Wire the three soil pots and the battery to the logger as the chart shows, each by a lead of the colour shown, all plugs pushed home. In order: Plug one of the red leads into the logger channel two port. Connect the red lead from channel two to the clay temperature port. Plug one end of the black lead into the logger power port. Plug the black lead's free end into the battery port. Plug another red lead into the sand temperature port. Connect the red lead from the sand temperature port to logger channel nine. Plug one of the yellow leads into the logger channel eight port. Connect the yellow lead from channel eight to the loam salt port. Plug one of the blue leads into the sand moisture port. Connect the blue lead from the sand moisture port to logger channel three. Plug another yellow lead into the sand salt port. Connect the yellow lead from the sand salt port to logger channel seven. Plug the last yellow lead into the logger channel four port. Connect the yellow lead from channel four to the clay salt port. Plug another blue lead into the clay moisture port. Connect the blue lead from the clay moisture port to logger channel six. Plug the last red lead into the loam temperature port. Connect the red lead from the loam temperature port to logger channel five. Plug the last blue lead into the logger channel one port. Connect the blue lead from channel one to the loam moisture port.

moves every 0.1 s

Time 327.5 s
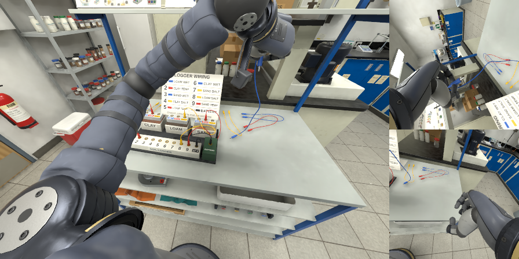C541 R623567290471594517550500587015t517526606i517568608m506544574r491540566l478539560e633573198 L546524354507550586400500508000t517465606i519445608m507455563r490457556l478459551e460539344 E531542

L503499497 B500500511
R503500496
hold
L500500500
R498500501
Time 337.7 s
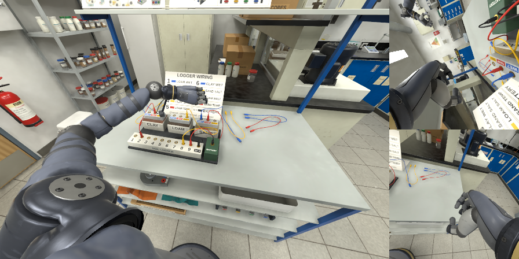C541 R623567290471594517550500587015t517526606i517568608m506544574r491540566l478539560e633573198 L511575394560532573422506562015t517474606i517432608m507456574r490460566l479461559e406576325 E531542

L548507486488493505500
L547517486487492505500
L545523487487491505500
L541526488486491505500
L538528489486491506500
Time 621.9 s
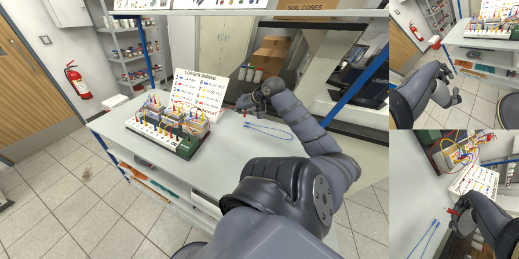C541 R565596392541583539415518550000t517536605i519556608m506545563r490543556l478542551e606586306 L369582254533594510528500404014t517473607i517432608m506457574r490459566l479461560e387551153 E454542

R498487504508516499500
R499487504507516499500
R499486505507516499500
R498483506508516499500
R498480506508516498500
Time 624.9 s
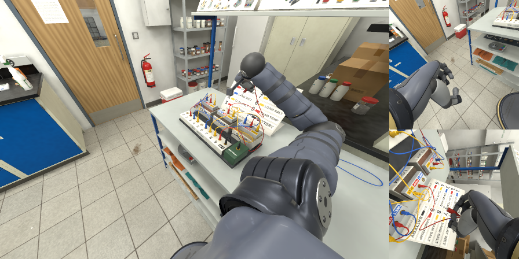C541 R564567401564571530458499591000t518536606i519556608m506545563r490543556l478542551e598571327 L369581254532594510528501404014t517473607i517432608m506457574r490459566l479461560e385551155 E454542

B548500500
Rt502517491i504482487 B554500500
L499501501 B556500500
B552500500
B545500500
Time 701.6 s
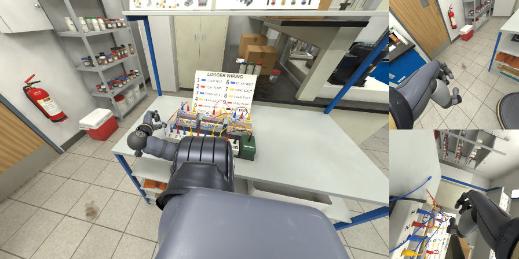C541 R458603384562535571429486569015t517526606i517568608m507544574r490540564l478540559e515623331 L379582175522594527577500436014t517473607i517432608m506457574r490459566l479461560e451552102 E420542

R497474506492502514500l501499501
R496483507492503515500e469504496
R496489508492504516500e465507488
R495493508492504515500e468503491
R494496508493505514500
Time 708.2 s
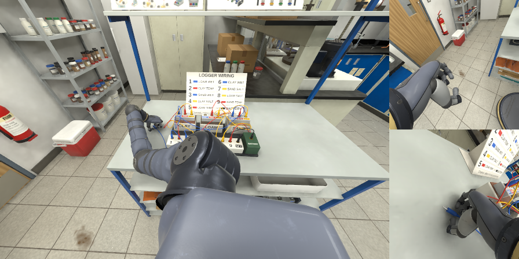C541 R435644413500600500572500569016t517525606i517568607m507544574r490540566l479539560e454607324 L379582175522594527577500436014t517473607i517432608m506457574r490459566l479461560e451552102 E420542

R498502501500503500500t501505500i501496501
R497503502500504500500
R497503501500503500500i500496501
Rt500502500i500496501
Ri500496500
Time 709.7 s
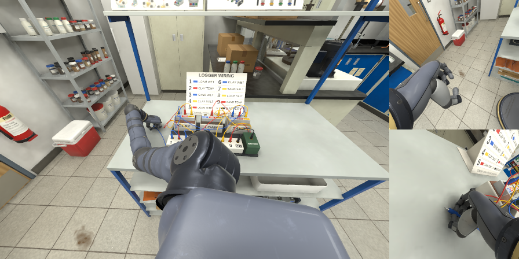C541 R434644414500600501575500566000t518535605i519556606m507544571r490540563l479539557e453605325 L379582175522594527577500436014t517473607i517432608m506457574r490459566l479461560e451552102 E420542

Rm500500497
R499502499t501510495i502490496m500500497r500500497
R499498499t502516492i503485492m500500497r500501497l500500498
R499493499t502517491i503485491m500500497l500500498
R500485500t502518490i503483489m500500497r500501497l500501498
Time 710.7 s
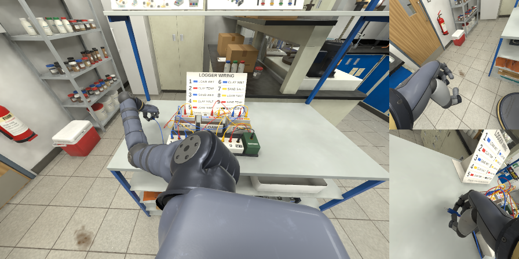C541 R435625413503600500573498569000t517536605i519556608m507545563r490542557l478541552e450601326 L379582175522594527577500436014t517473607i517432608m506457574r490459566l479461560e451552102 E420542

R502449500500496497500
R503449500500495497500
R503449500500495496500
R502450500500495496500e488475505
R504450500500495496500e485472502
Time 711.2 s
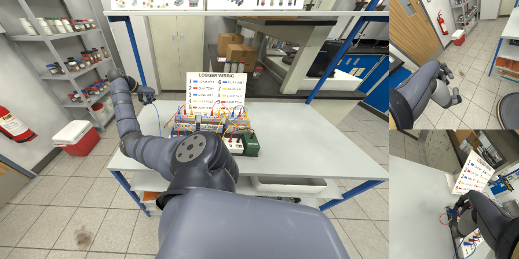C541 R436597413509600501566493575000t517536605i519556608m507545563r490542556l478542551e445590330 L379582175522594527577500436014t517473607i517432608m506457574r490459566l479461560e451552102 E420542

R507450500500493495500e486473501
R512452501501491493500e489477500
R517455501501489491500
R521462501501487490500
R524469501501486489500
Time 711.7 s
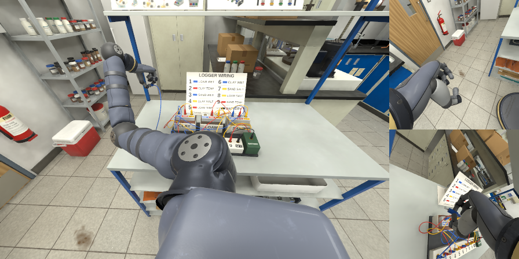C541 R446570414524597506546483587000t517536605i519556608m507545563r490542556l478542551e441579332 L379582175522594527577500436014t517473607i517432608m506457574r490459566l479461560e451552102 E420542

R524475501500486489500
R525480501500486489500
R526485500501486489500
R526489500501486489500
R527492501501486489500
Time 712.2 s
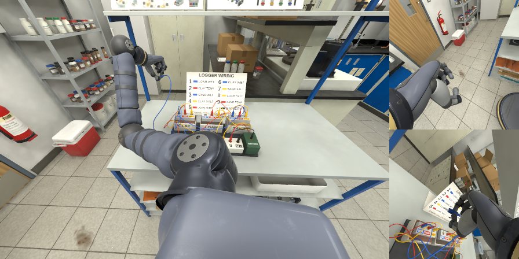C541 R459561415540590515520475595000t517536605i519556608m507545563r490542556l478542551e445583334 L379582175522594527577500436014t517473607i517432608m506457574r490459566l479461560e451552102 E420542

R528494501501486489500t504516491i504482487r500501500
R528496501500486489500
R528497501500487489500
R529499500501487490500
R529501500501486490500
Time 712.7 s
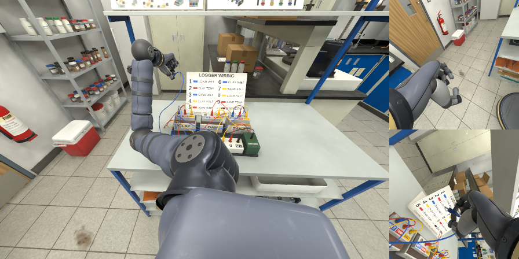C541 R477558416552580531485473595000t519536605i519556608m507545563r490543556l478542551e451591337 L379582175522594527577500436014t517473607i517432608m506457574r490459566l479461560e451552102 E420542

R529501500500486489500
R528502500500486489500
R529504500501486490500
R529505500501486490500
R529505501500486489500t501516492
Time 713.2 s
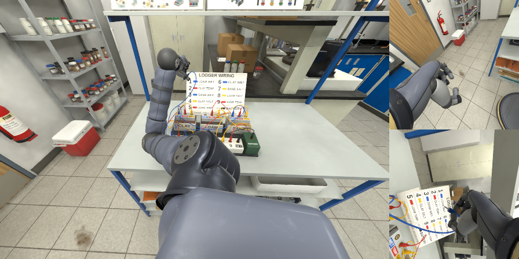C541 R493560417557568547455478587000t519536605i519556608m507545563r490543556l478542551e459598340 L379582175522594527577500436014t517473607i517432608m506457574r490459566l479461560e451552102 E420542

R529507501500487489500
R529510500500487490500
R529512500500486490500
R528517500501486489500
R527523500501486489500
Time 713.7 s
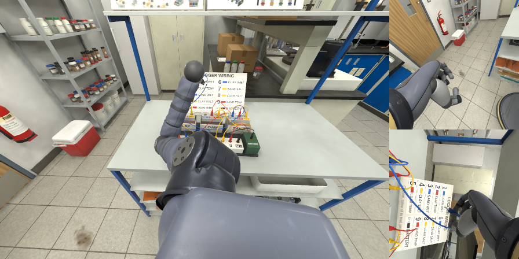C541 R509567418555555563430489571000t518536605i519556608m507545563r490543556l478542551e470604342 L379582175522594527577500436014t517473607i517432608m506457574r490459566l479461560e451552102 E420542

R525533500500487491500
R521542500500489492500e520528481
R515548500500492493500e516531473
R510549500500494495500e507527470
R505542500500495497500e503520474
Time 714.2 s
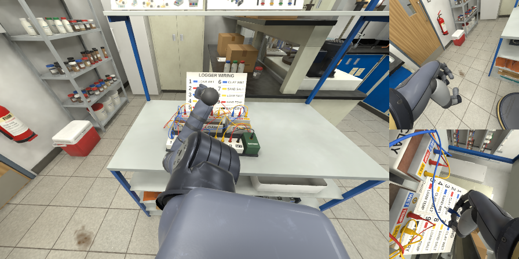C541 R517588419550548572419498558000t518536605i519556608m507545563r490543556l478542551e478618331 L379582175522594527577500436014t517473607i517432608m506457574r490459566l479461560e451552102 E420542

R503532500500497498500e503514479
R502522500500498498500e502509485
R501514500e501506491
R501506500e500503497
hold
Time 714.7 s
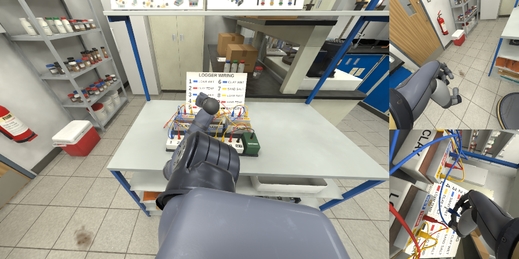C541 R518599419549546574417500555000t518536605i519556608m507545563r490543556l478542551e479623324 L379582175522594527577500436014t517473607i517432608m506457574r490459566l479461560e451552102 E420542

hold
hold
R500505501
R501510502501500499500
R502513503
R502514503502500500500
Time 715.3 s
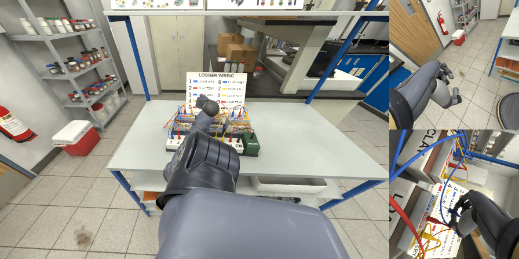C541 R519603420549545574417501555000t518536605i519556608m507545563r490543556l478542551e480624322 L379582175522594527577500436014t517473607i517432608m506457574r490459566l479461560e451552102 E420542

R501514502502500500500
R501511502
R501509501t502518490i504483489
R500508500e497500496
R500506500
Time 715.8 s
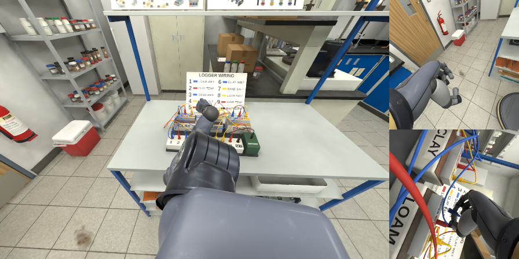C541 R519608421549544575417500555000t518536605i519556608m507545563r490543556l478542551e480626318 L379582175522594527577500436014t517473607i517432608m506457574r490459566l479461560e451552102 E420542

R500504501
R501504501
R501503500
R500503500
R500504500
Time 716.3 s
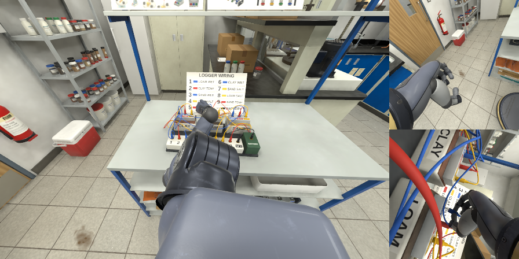C541 R519610421550544575417500555000t517537605i518556608m507545563r490543556l478542551e479626317 L379582175522594527577500436014t517473607i517432608m506457574r490459566l479461560e451552102 E420542

R499503499
R499502497
R497503495
R496503494
R496504494
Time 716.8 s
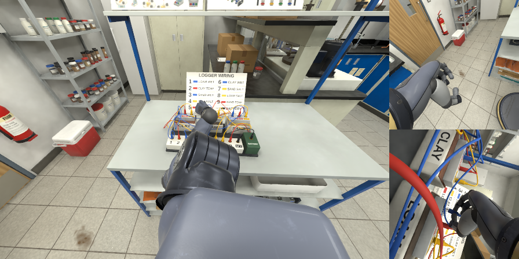C541 R518611419550544575417499555000t517537606i518557609m507545563r490543556l478542551e479627315 L379582175522594527577500436014t517473607i517432608m506457574r490459566l479461560e451552102 E420542

R497504495i504481487
R498504497
hold
hold
hold
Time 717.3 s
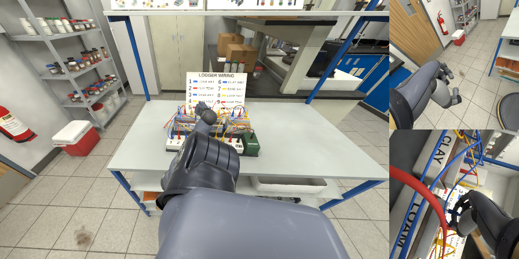C541 R517611418550544575417499555000t517537606i519556609m507545563r490543556l478542551e478627314 L379582175522594527577500436014t517473607i517432608m506457574r490459566l479461560e451552102 E420542

hold
R499502499
R499504498
R499506498
R500508498
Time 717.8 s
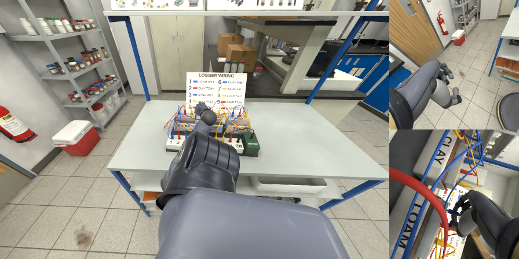C541 R517612418550543575417499555000t517537606i519557609m507545563r490543556l478542551e478627313 L379582175522594527577500436014t517473607i517432608m506457574r490459566l479461560e451552102 E420542

R500508499
R500508500
R500509501
R500509501
R501509499
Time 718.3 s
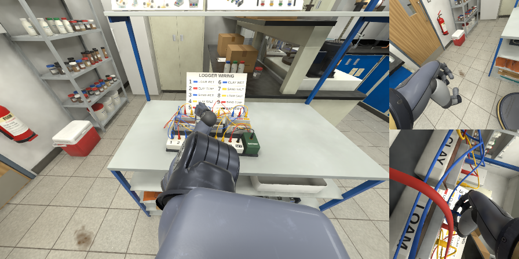C541 R517613418550543575417499555000t516537606i519557609m507545563r490543556l478542551e479628313 L379582175522594527577500436014t517473607i517432608m506457574r490459566l479461560e451552103 E420542

R502510498
R501510498
R499510497
R498508498e495500495
R498508499
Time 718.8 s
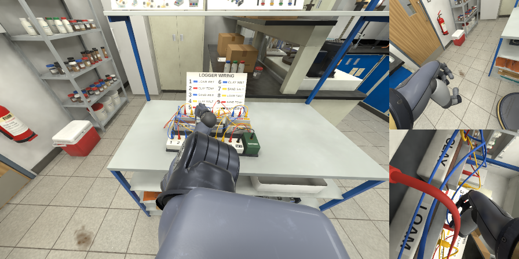C541 R517614418550543575417499556000t516537606i518557609m507545563r490543556l478542551e478628312 L379582175522594527577500436014t517473607i517432608m506457574r490459566l479461560e451552102 E420542

R499509499
R500509500
hold
hold
R500506500
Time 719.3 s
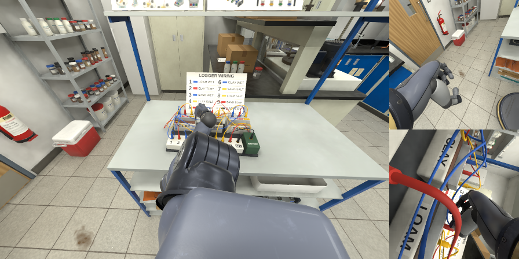C541 R517614418550543575417499556000t515537606i518557609m507545563r490543556l478542551e478628312 L379582175522594527577500436014t517473607i517432608m506457574r490459566l479461560e451552103 E420542

R500504500t504512493i503487491m500500502r500499502l500499501
Rt503501498i501498496m500499507r500499504l501499503
R500504500t502494502i499507499m500500508r500497507l501497506
Rt501492502i499508499m500499508r500498507l501498507
R500501499t501491503i499508500m499500505r500499505
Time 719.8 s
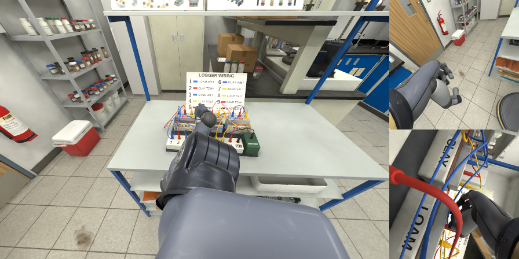C541 R517615418549544575417500555006t517532607i518562608m507544571r490540563l479539557e478628312 L379582175522594527577500436014t517473607i517432608m506457574r490459566l479461560e451552102 E420542

R498498497t501494500i500503500
R496496493t501496499r500500502l500500501
R493493490
R491491487t500501499i500499500
R489487485t500503500e487497493
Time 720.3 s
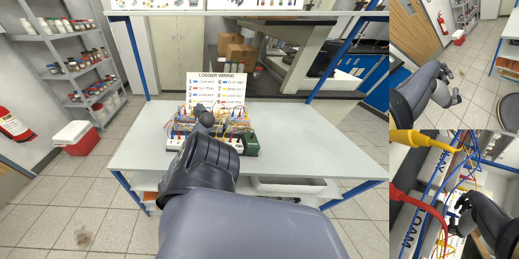C541 R515612414549544575417500555014t518526606i518565608m506544574r490540566l478539559e476628309 L379582175522594527577500436014t517473607i517432608m506457574r490459566l479461560e451552102 E420542

R489482484e486495496
R490473486e489494505
R492465489e492492515
R495461493e495490524
R498461495e498488528
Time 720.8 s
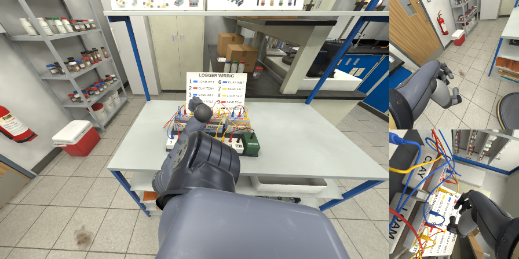C541 R509595406550544575417500555011t518529607i518565608m506544574r490540566l478539559e470624314 L379582175522594527577500436014t517473607i517432608m506457574r490459566l479461560e451552102 E420542

R499467497e500488526
R499474498500500500500e500490521
R499486499
hold
hold
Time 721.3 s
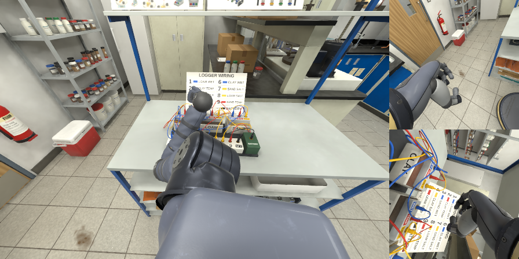C541 R509584405550544575417500555011t518529607i518565608m506544574r490540566l478539559e470620323 L379582175522594527577500436014t517473607i517432608m506457574r490459566l479461560e451552102 E420542

hold
R495491500
R488482500t499495500i499505500
R480480495500502500500t498487501i498513500
R472482488499505500500t496482509i498516507
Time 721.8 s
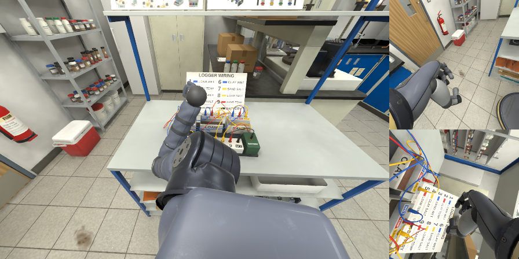C541 R504578404551544574417500556018t517524607i517570608m506544574r490540566l478539559e468617325 L379582175522594527577500436014t517473607i517432608m506457574r490459566l479461560e451552102 E420542

R464488482499510501500e476496480
R460493477498513502500t498492506i499507507e474499470
R458496474498514502500t499497502i499503503e491507473
R459500475498514502500e507513482
R460505476499513502500t501499500i500501500e510512488
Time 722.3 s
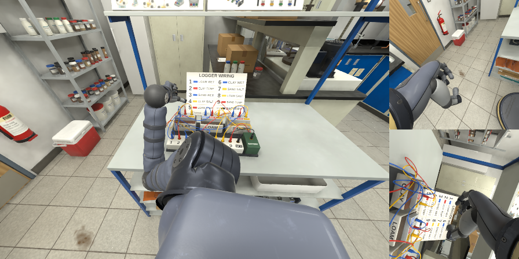C541 R483575391565548559433500574040t514510616i515584616m506544574r490540566l478539559e462619314 L379582175522594527577500436014t517473607i517432608m506457574r490459566l479461560e451552102 E420542

R459508477498512502500e503507489
R458509478498512502500e493501485
R459509479499512502500
R465508482499510502500
R473507486499508501500
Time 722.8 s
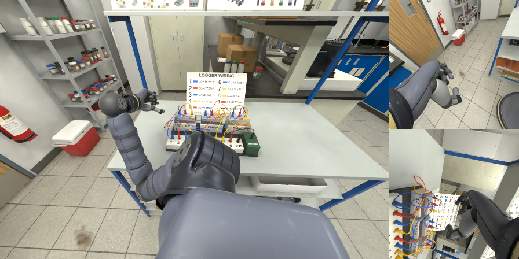C541 R460579377575552542452499588040t515509615i515584616m506544574r490540566l478539559e459620305 L379582175522594527577500436014t517473607i517432608m506457574r490459566l479461560e451552102 E420542

R482505490499505501500
R489503494499503501500
R495501497499502500500
hold
R500500500
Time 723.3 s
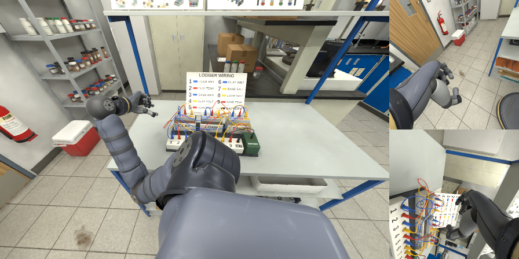C541 R455581374576552537456500590040t515509615i515584616m506544574r490540566l478539559e456618302 L379582175522594527577500436014t517473607i517432608m506457574r490459566l479461560e451552102 E420542

hold
hold
hold
hold
hold
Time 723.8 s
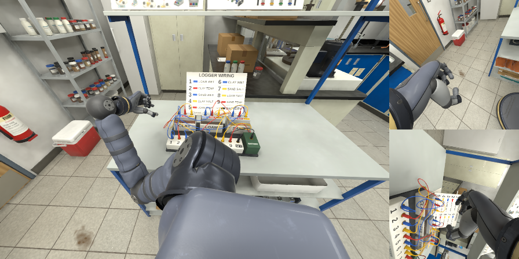C541 R455581374576553537456500590040t515509615i515584616m506544574r490540566l478539559e456618302 L379582175522594527577500436014t517473607i517432608m506457574r490459566l479461560e451552102 E420542

hold
hold
hold
hold
hold
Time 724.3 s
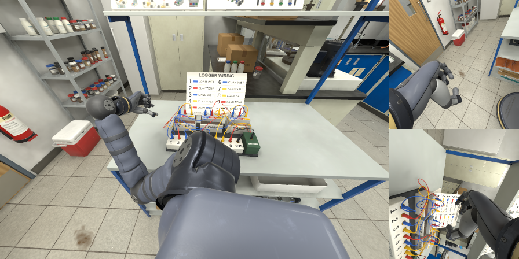C541 R455581374576553537456500590040t515509615i515584616m506544574r490540566l478539559e456618302 L379582175522594527577500436014t517473607i517432608m506457574r490459566l479461560e451552102 E420542

done
